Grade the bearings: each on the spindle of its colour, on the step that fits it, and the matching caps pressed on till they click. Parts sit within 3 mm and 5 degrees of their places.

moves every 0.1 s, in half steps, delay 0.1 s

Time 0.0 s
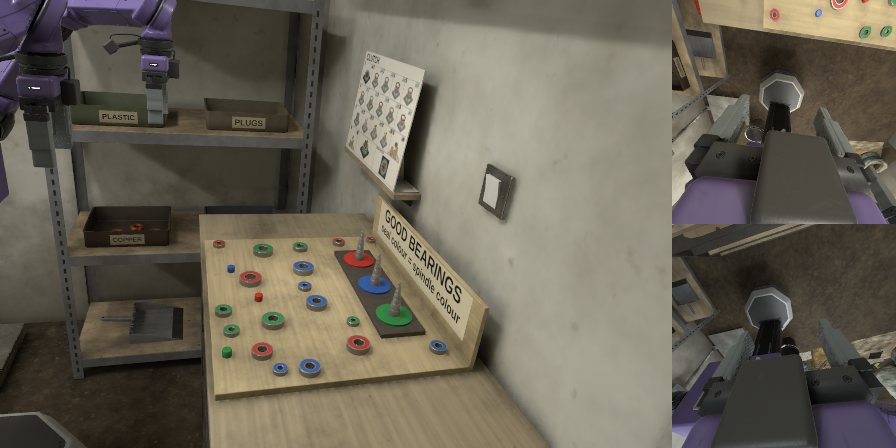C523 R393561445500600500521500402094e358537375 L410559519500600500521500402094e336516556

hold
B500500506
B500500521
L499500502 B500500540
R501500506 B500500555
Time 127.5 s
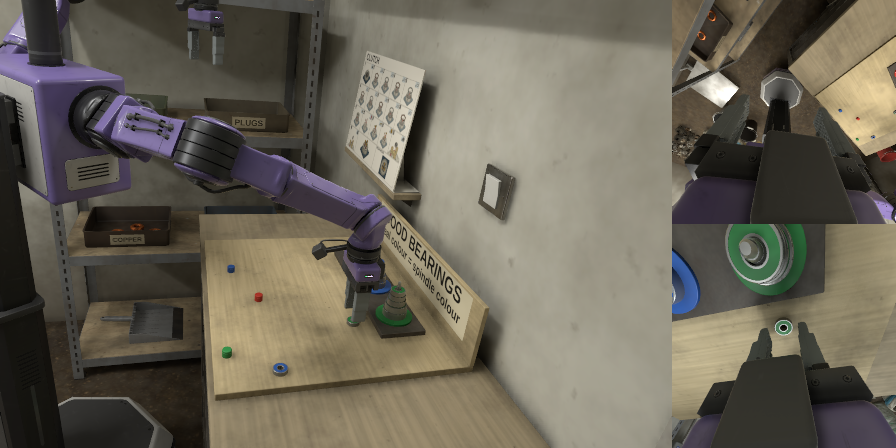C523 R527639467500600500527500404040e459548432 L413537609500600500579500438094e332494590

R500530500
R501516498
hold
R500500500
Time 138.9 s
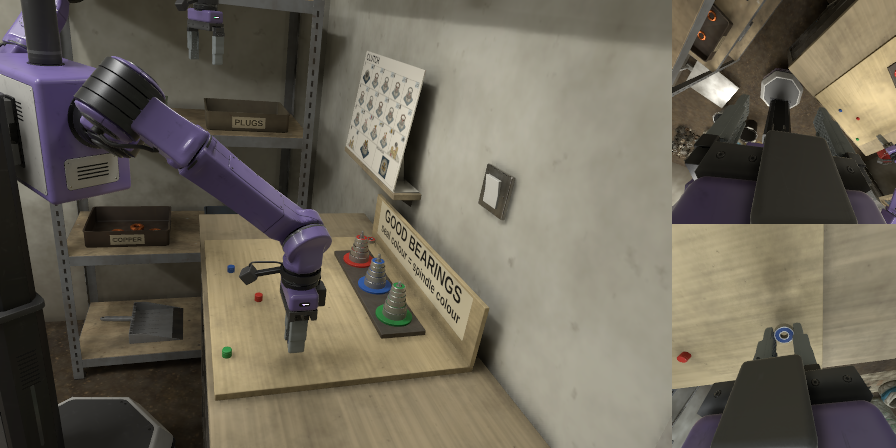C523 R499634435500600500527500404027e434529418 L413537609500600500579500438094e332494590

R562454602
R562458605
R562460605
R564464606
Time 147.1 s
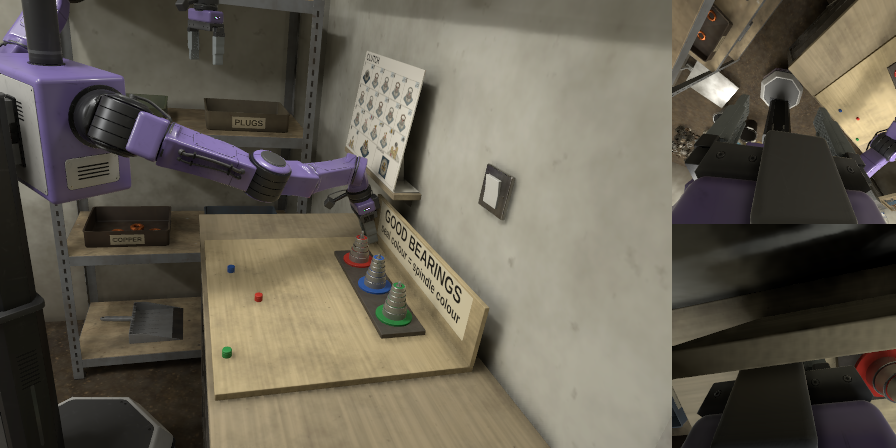C523 R542642570534593510527500404041e472578499 L413537609500600500579500438094e332494590

hold
hold
hold
R500500500500500500482
hold
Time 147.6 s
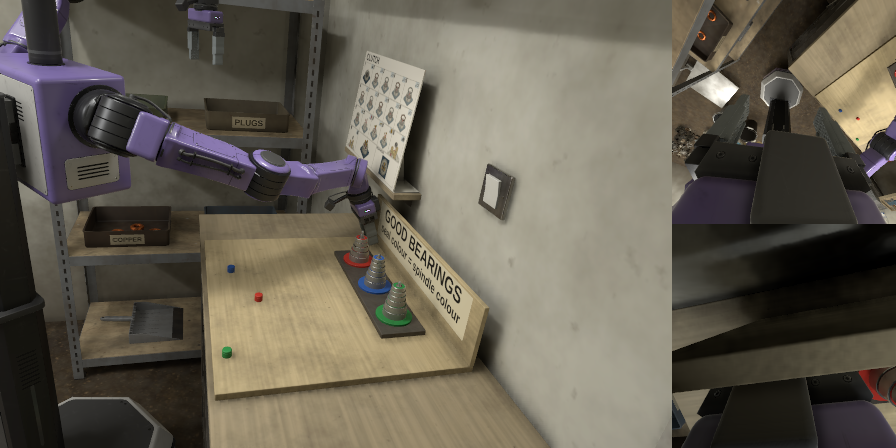C523 R542643571534593510527500404041e472579500 L413537609500600500579500438094e332494590

hold
R500500500500500500493
R498498499
R489486495
R477470487
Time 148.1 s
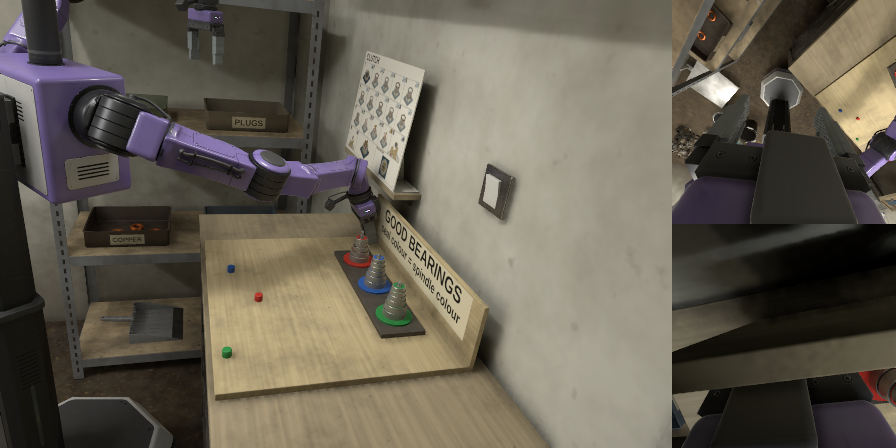C523 R542643571534593510527500404027e472579500 L413537609500600500579500438094e332494590

R461444471
R453426456
R452414436e518474394
R459412422e511472394
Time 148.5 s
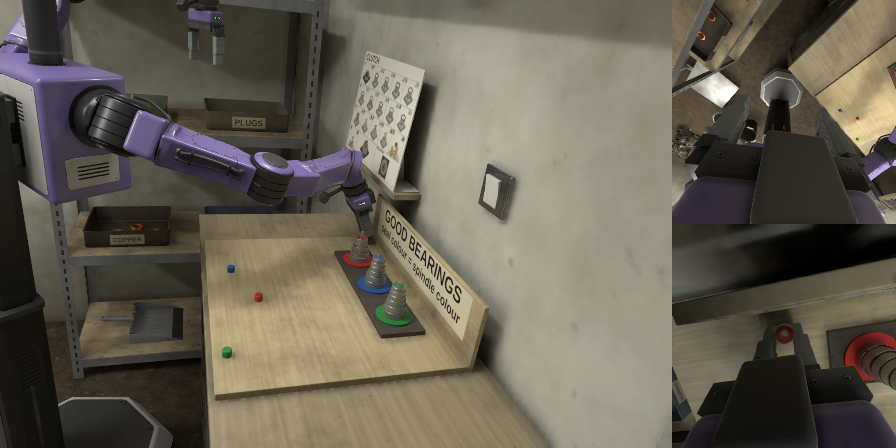C523 R537635567535593510527500404027e475576489 L413537610500600500579500438094e332494590

R469418409
R479426402
R491442392
R499458391
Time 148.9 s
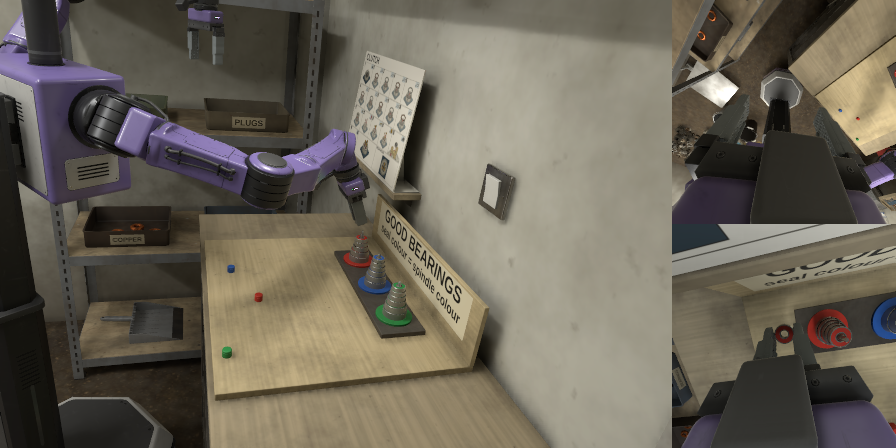C523 R531621552535593510527500404027e476571470 L413537609500600500579500438094e332494590

R506480405
R511498430
R510506461
hold
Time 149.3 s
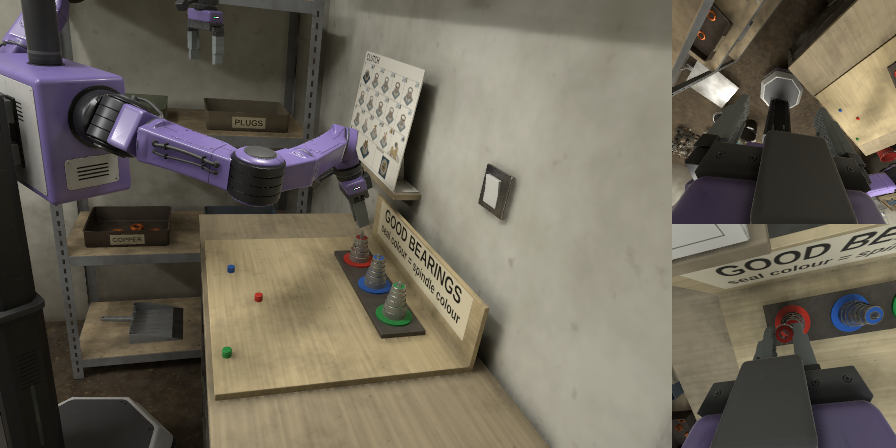C523 R531616535535593510527500404027e474564455 L413537609500600500579500438094e332494590

hold
hold
hold
R500508500
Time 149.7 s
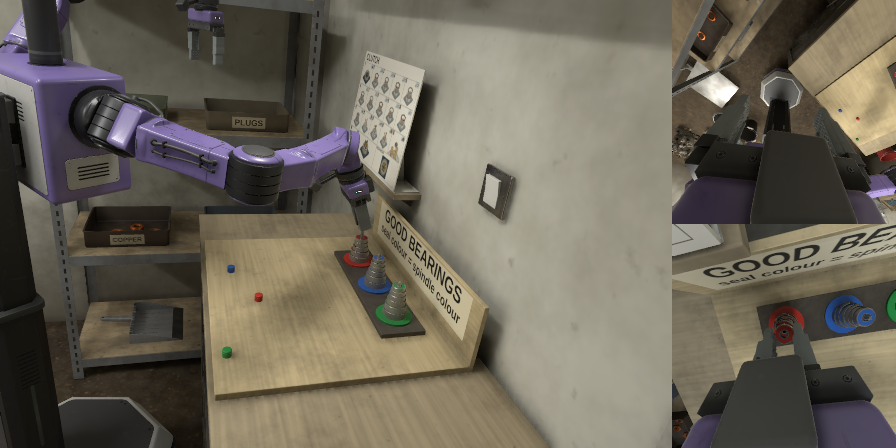C523 R532617534534593510527500404027e473563454 L413537609500600500579500438094e332494590

R499520502
R499530502
R499530502
R500520500
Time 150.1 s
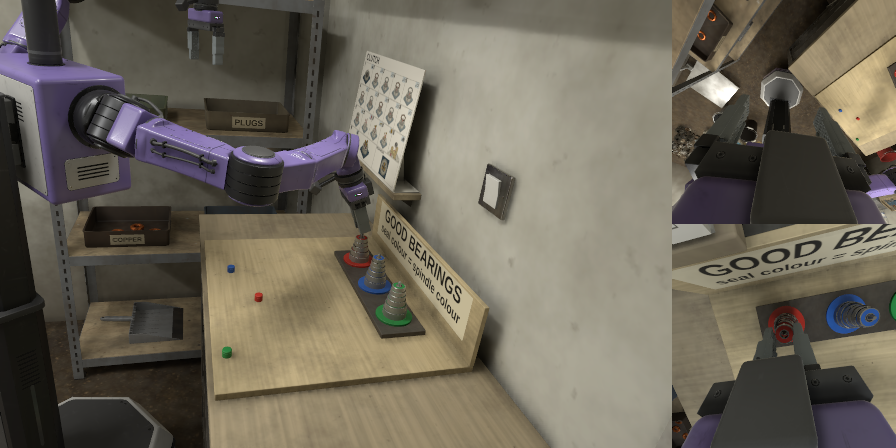C523 R532620534534593510527500404027e473564454 L413537609500600500579500438094e332494590

R498510499
hold
hold
R498502499500500500513
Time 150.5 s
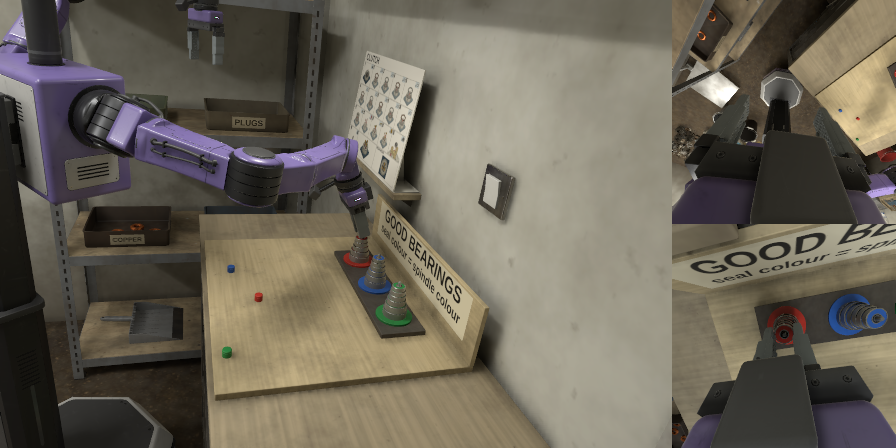C523 R532622534535593510527500404027e473564454 L413537609500600500579500438094e332494590

hold
hold
hold
R500498500498500503500
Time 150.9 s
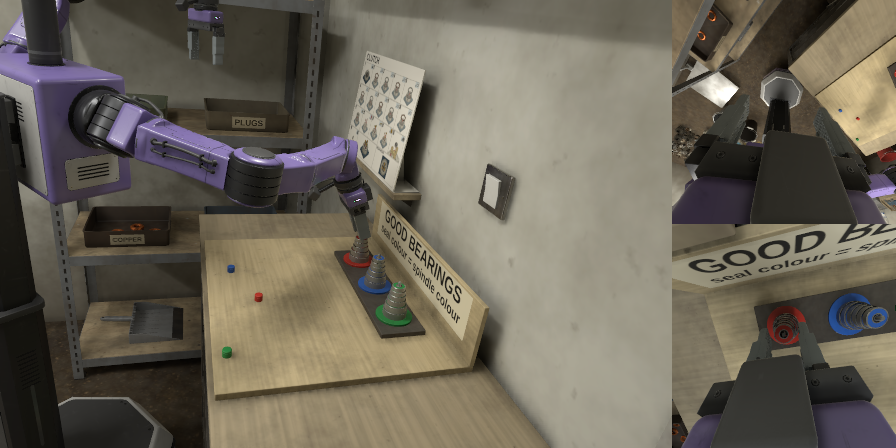C523 R532622534535593510527500404040e473564454 L413537609500600500579500438094e332494590

R500486500495500514500
R500476500492500526500
R500476500489500534500e514514548
R499488502489500538500
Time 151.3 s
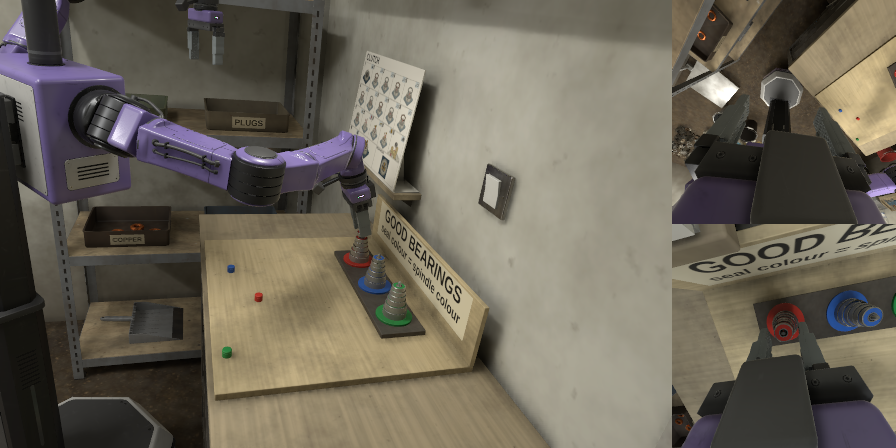C523 R532620533526596507527500404040e474564456 L413537609500600500579500438094e332494590

R499500502489500538500
R500506500490500537500
R500506500492500526500
hold
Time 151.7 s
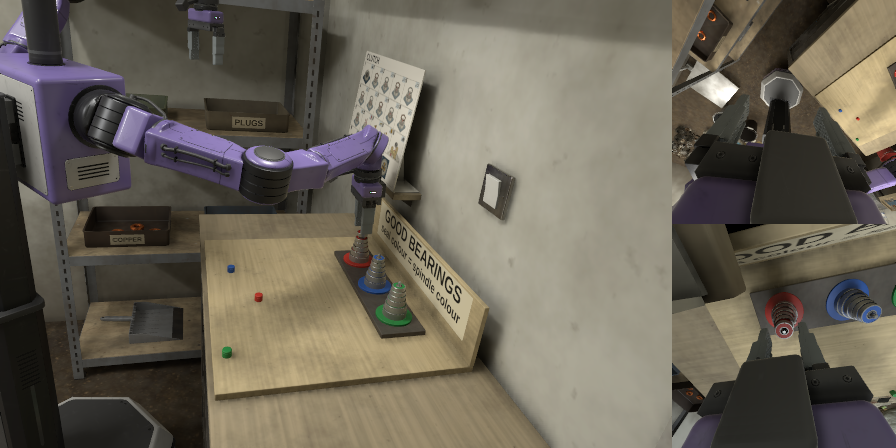C523 R532619534503600501527500404040e476567467 L413537609500600500579500438094e332494590

hold
R498498499500500500476
hold
hold
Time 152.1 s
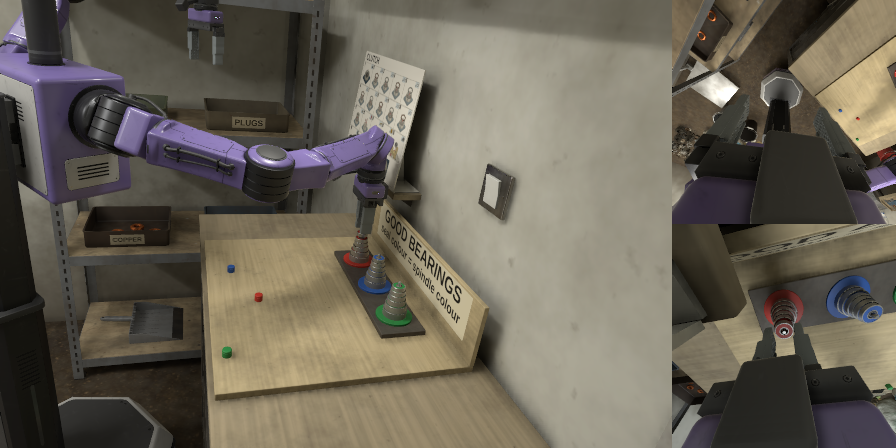C523 R531620534500600500527500404017e477567470 L413537609500600500579500438094e332494590

hold
R500502500
R500510500
R498518499
R498526499
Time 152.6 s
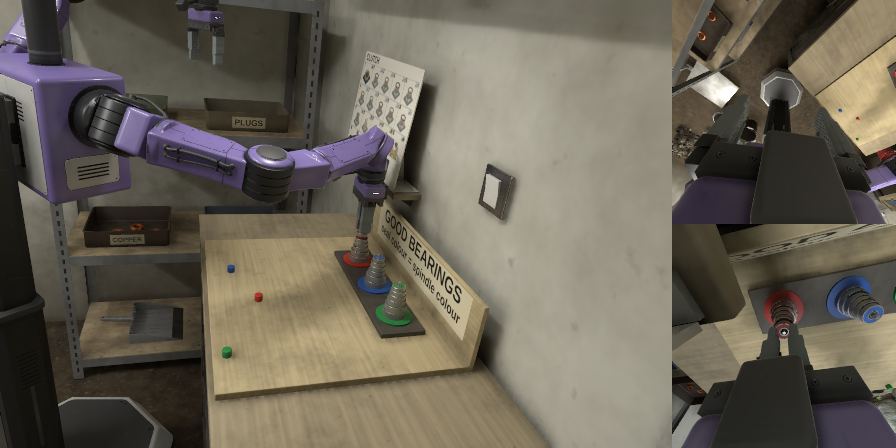C523 R531620534500600500527500404016e477567470 L413537609500600500579500438094e332494590

R500528500
R500536500
R500540500
R500540500
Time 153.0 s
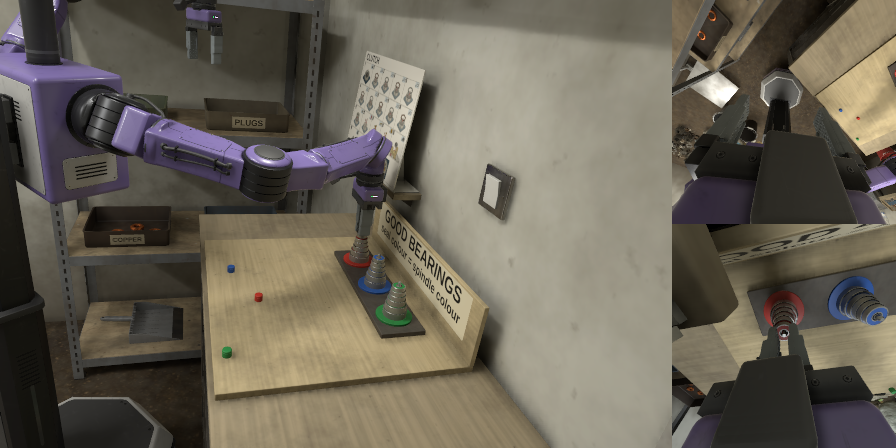C523 R531622534501600501527500404016e477568470 L412537609500600500579500438094e332494590

R500536500
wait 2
R500512500
R497494498e499502494
R480486494498502503500
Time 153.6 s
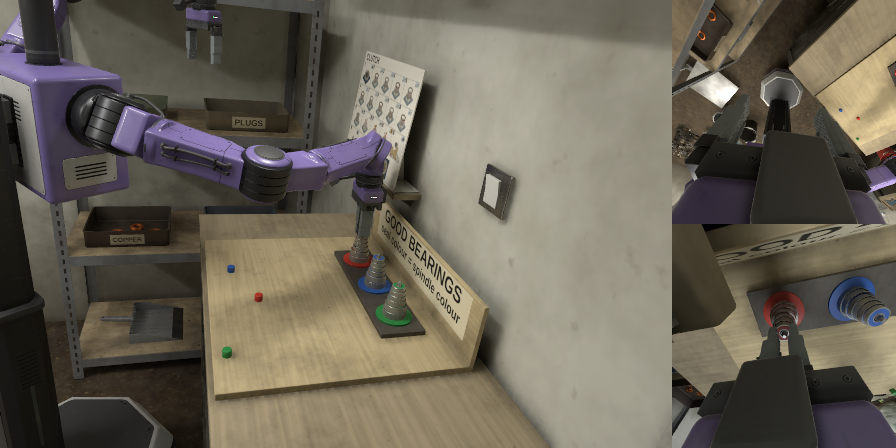C523 R531623534501600500527500404016e477568470 L412537609500600500579500438094e332494590

R456484487499506504514
R417490476499510504500
R388504466498514506500
R371520459498516506500
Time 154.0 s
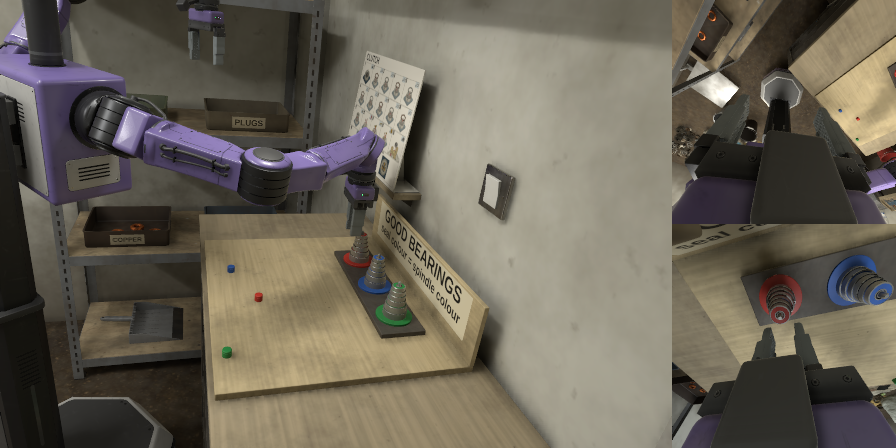C523 R523621531499600500523500403030e476567464 L413537609500600500579500438094e332495590

R369530458499516509500
R368534457499516509500
R367534458499516512500
R364534459499516509500
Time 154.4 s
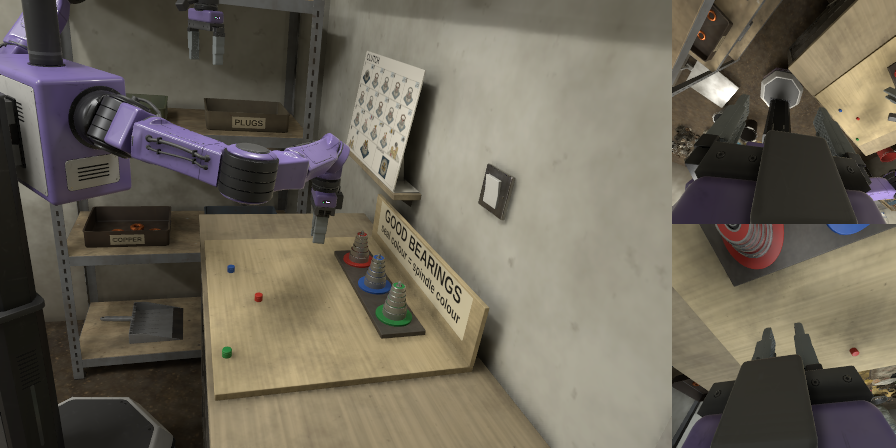C523 R500626524495600499514500401030e471561449 L413537609500600500579500438094e332494590

R364534459500516510500
R367534458499516509500
R368534459500518510500e469464460
R368532459499518509500e472462467
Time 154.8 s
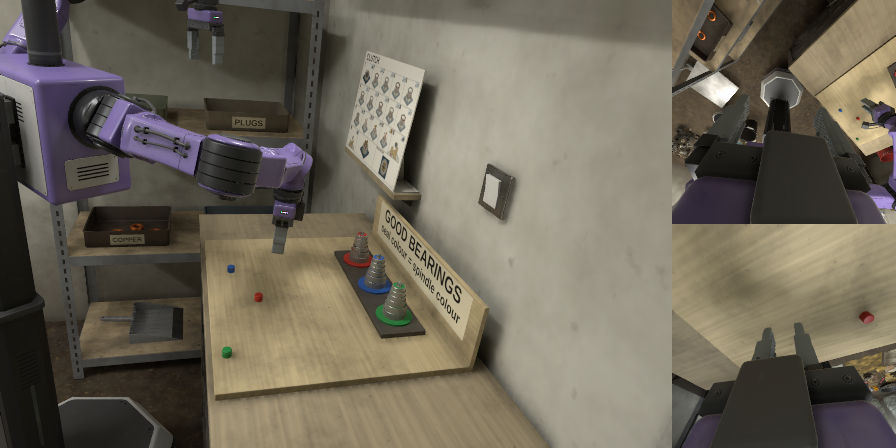C523 R477632517491600500504500400030e466555439 L413537609500600500579500438094e332494590

R373530460500516510500
R391522468500514507500
R417514476500510507500
R453506488
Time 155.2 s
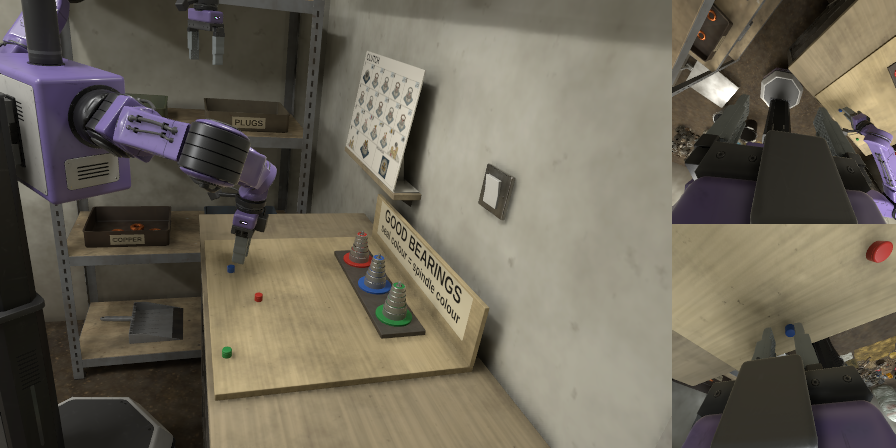C523 R456636510486599501495500400030e461549433 L413537609500600500579500438094e332494590

hold
R497500498
R500500500
hold
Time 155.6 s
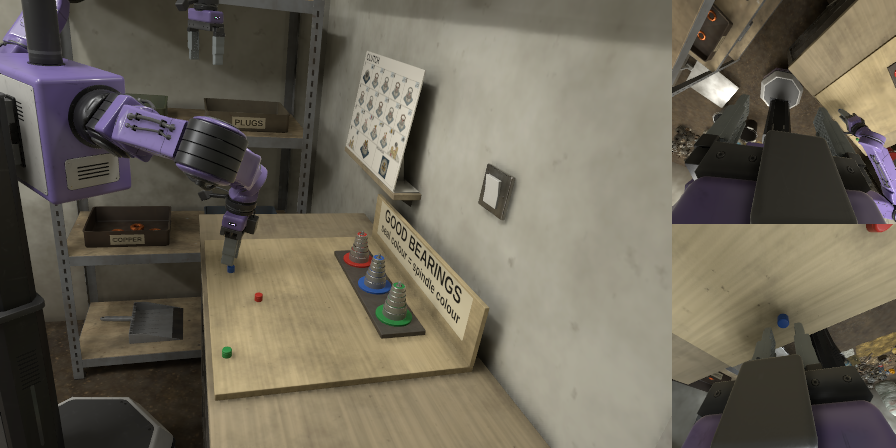C523 R452637509484599501493500400030e460548432 L413537609500600500579500438094e332494590

R500502500
R500516500
R500532500
R500536500
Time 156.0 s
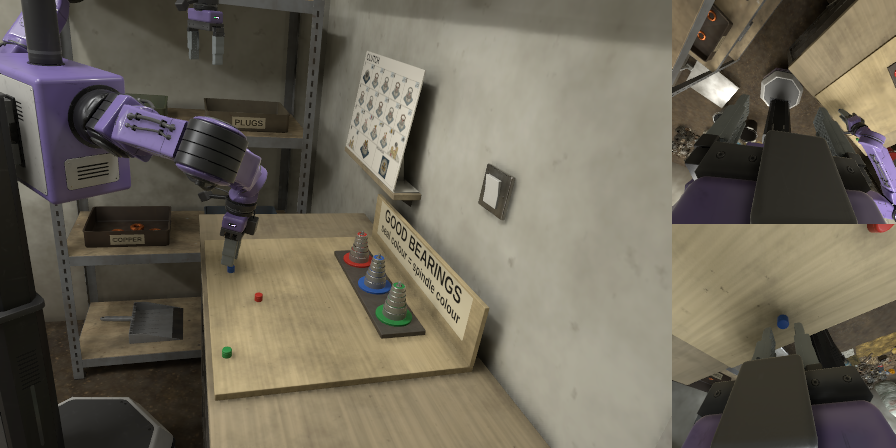C523 R452638509484599501493500400030e460548432 L413537609500600500579500438094e332494590

R498530499
hold
R498506499
hold
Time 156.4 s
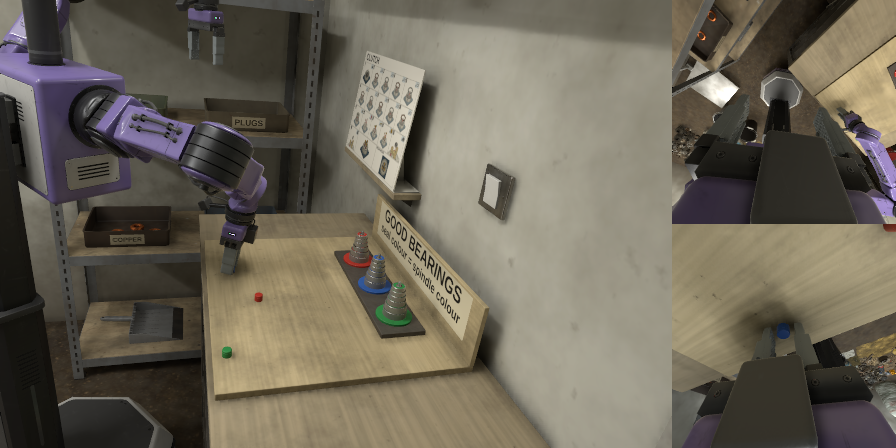C523 R452643509484599501493500400030e462550434 L413537609500600500579500438094e332494590

R500500500500500500478
hold
hold
hold
